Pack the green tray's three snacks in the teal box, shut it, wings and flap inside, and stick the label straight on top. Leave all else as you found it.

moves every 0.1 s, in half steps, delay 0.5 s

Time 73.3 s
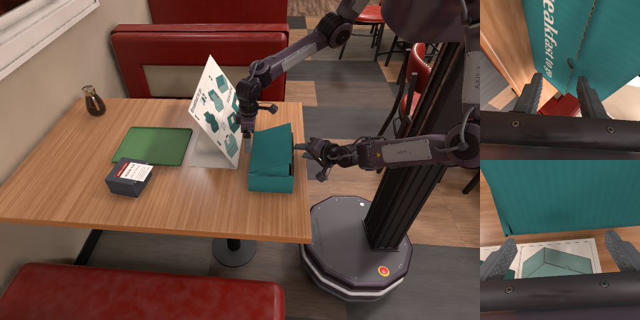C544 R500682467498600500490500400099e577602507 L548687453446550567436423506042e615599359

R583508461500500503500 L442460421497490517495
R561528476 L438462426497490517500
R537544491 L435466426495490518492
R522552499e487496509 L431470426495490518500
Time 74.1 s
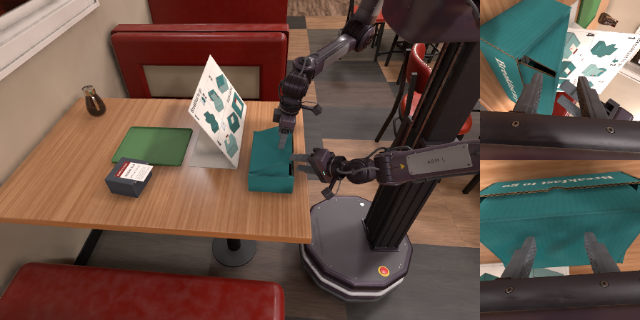C544 R529676451486599502490500400060e597609515 L534671420428539557454411503041e617586343

L422478438496490515500
L423478437496492512500
L425478438497496507500
L423478437
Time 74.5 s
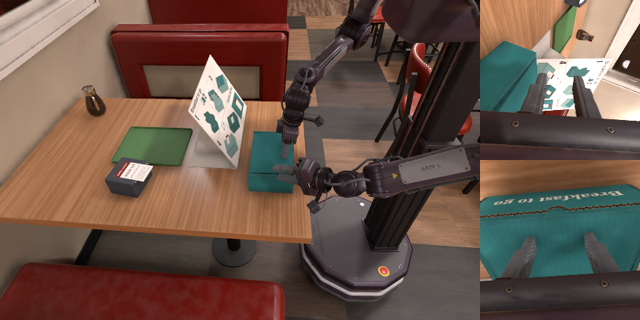C544 R531686451486599501490500400060e594608517 L518665404420531552465406503029e614584341

L423480437
L426480437
L431480441
L459486466500500500500
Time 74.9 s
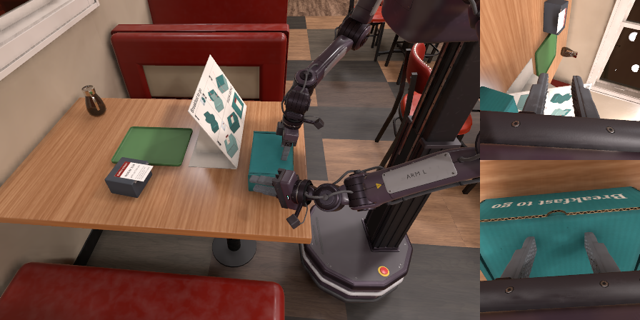C544 R531688451486599501490500400060e594608517 L500660390415525546474403503029e609586342

L489494491
hold
hold
hold
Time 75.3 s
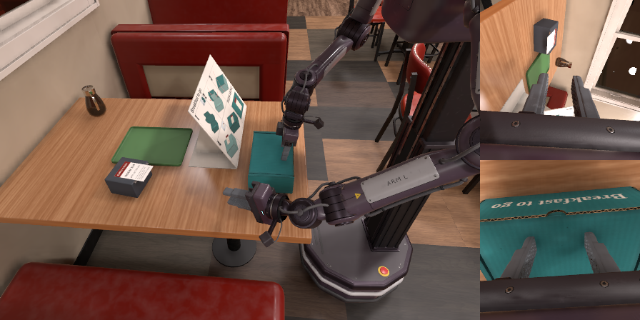C544 R531688451486599501490500400060e594608517 L481656374414524546475403503029e598585343

R501500502
hold
R500500503
hold
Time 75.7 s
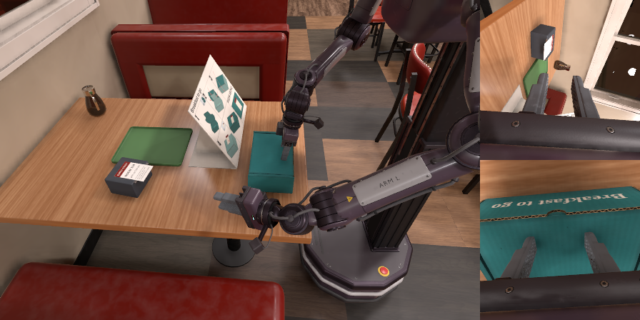C544 R531688451486599501490500400060e594608517 L479655373414524546475403503029e597585344

hold
R501500502
hold
R503484500500498500500
R506454501501492502500
R514440500505478504490
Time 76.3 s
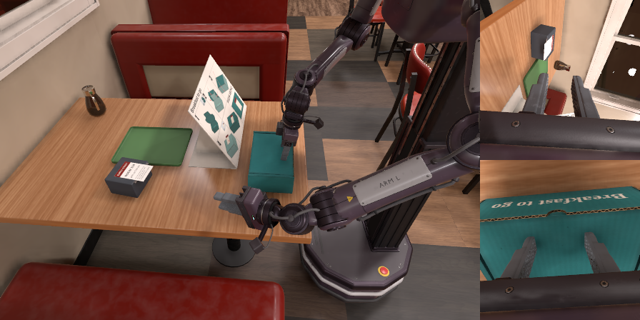C544 R531688451486599501490500400060e594608517 L479655373414524546474403503029e597585344

R525446497511460505500
R531456495515446504482
R533462494516440506500
R533464494515440507482
R533464494515440507500
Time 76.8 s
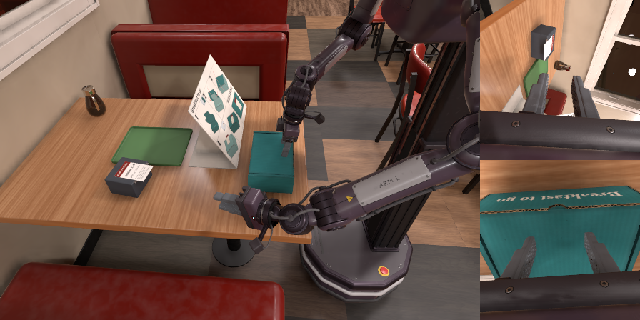C544 R531682451485599501495501400060e595609517 L479656373414524546474403503029e597585344

R533464494516442506492
R534464493516442506500
R533464491516440506491
R533464491516440506500
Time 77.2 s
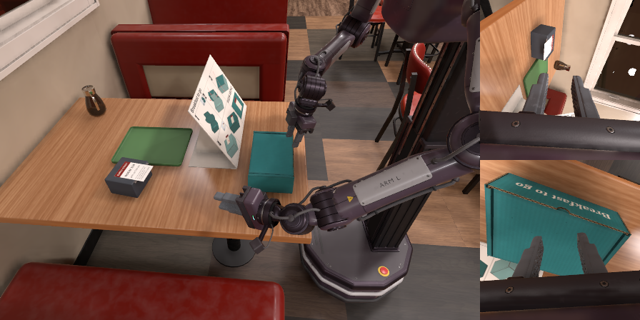C544 R538672450479598505535512407035e595608521 L479656373414524546474403503029e597585344

R533464491515442507493
R534464493515442507500e504504492
R534462493516440506491
R532462490516440506500
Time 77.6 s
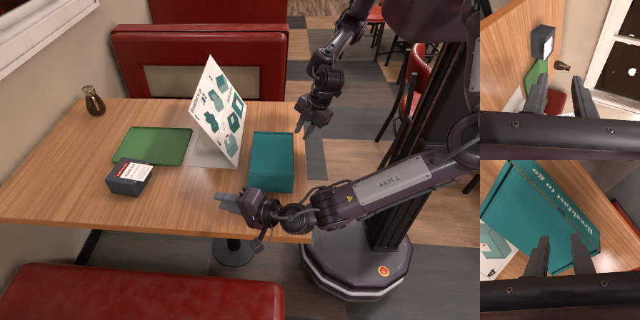C544 R546663448471596505575526438016e593607525 L479655373414524546475403503029e597585344

R527472493512456504500
R513488498507480503500
hold
hold
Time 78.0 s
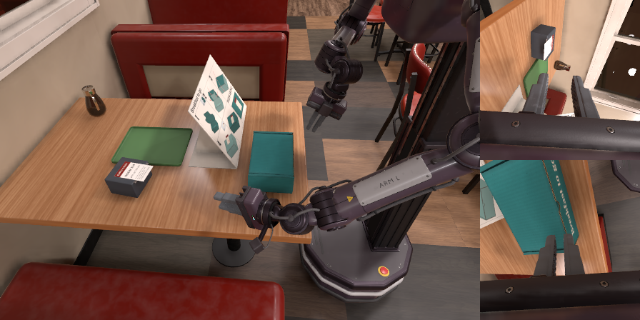C544 R552657446465594502591534475002e593607525 L479656373414524546474403503029e597585344

hold
B502499499
B509495496
B520490493
